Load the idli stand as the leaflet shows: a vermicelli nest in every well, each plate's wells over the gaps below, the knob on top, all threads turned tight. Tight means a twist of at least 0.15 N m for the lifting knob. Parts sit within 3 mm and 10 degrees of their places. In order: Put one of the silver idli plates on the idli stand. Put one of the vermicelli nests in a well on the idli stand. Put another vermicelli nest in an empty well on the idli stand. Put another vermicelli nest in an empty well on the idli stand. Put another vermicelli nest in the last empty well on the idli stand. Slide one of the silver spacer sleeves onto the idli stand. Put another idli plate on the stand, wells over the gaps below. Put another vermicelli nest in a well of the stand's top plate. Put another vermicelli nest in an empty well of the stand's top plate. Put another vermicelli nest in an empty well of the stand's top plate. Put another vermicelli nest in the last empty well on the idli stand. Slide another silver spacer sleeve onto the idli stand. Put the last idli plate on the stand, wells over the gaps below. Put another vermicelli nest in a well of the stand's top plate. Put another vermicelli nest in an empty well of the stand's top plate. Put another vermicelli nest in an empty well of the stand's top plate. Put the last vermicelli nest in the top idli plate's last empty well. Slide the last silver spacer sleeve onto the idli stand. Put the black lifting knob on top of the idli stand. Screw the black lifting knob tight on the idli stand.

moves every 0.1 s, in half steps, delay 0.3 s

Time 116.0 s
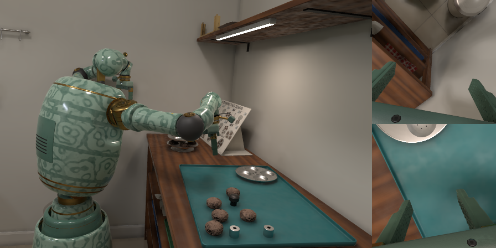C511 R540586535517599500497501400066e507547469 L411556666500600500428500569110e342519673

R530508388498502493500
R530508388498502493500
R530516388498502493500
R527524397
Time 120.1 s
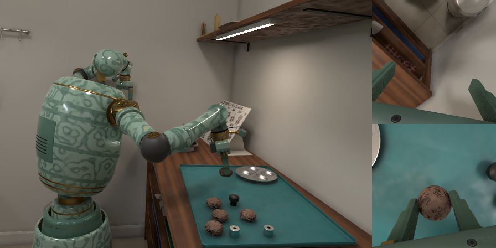C511 R546592500527596499496500400046e483559451 L411556666499600500428500569110e342519673

R452490598502496501500e561472546
R450488598e565464553
R452490596501496502500
R452490598
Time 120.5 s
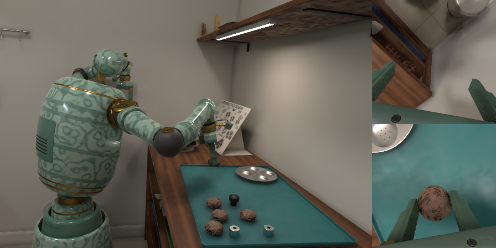C511 R536590520526596499499500400046e494555457 L411556666499600500428500569110e342519673

R452490598502496501500
R452490596502496501500
R452490596502496501500e553448602
R452490598502496501500e544448609
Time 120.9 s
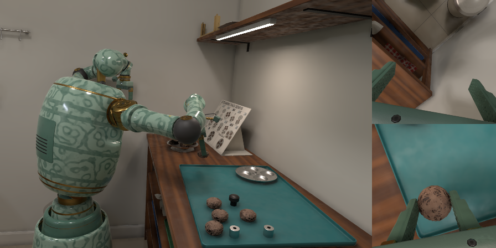C511 R526588541526597500501500400046e508546470 L411556666499600500428500569110e342519673

R452488598502496501500
R450490596
R452490596502496501500
R452490596
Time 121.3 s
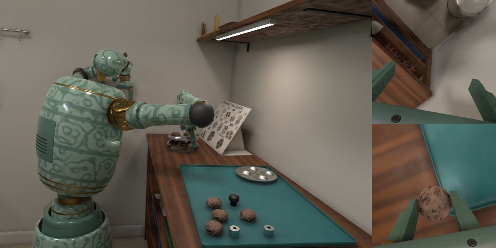C511 R516586561526596501504500400046e519536491 L411556666499600500428499569110e342519673

R452488598502496501500
R452488596502496501500
R452490596502496501500
R456490591502496501500
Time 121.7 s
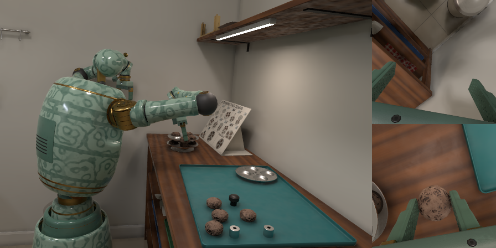C511 R506583582526596501506500400046e523530516 L411556666499600500428499569110e342519673

R464492577
R472494558502498501500
R484496531
hold
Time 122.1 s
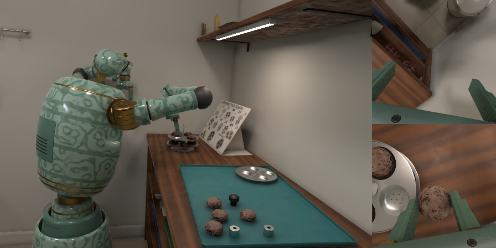C511 R496581602526597502509500400046e520527539 L411556666499600500428500569110e342519673

hold
hold
R509508517
R519516535
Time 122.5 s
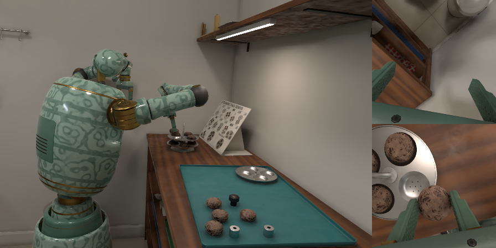C511 R493581610525597502509500400046e517526547 L411556666499600500428500569110e342519673

R525524543
R523526540501498498500
R515526526
R507522512
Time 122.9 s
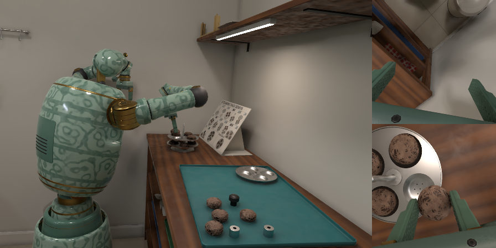C511 R495582613525597503509500400046e516528549 L411556666499600500428500569110e342519673

R501522504
R500522500500500500510
hold
R499504498
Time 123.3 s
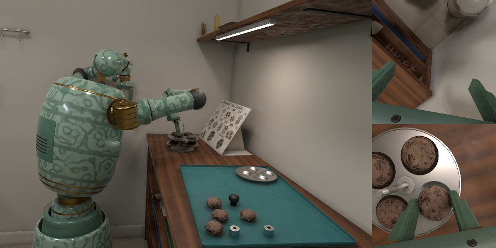C511 R498588619526597503510500401046e515531553 L411556666499600500428500569110e342519673

hold
hold
R500498500
hold
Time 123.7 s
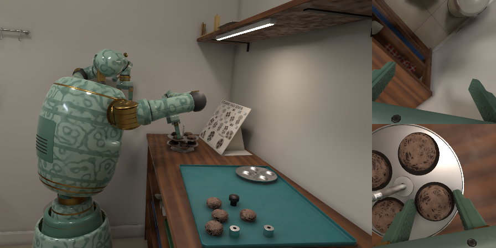C511 R498591619526597502510500401056e516533554 L411556666500600500428500569110e342519673

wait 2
R501472498
R502446492500500500486
R515440465501500498500
R528452433501498498500
R540474410501496496500
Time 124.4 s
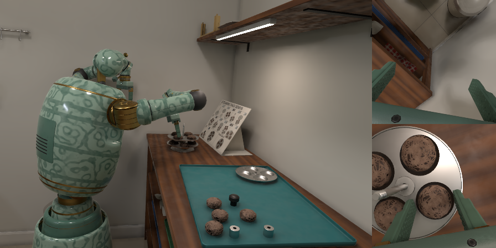C511 R499587619526597503510500401056e516532553 L411556666499600500428500569110e342519673

R545496399499494496500
R547506393499494496500
R545508392499494496500
R545506392499494496500
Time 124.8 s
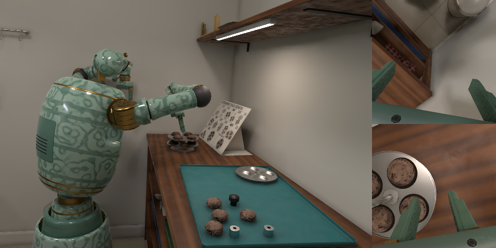C511 R505579605528596504512501401042e519526540 L411556666500600500428500569110e342519673

R546506395499494498500
R547508393499494498500
R547508393499494496500
R546506391499496496500
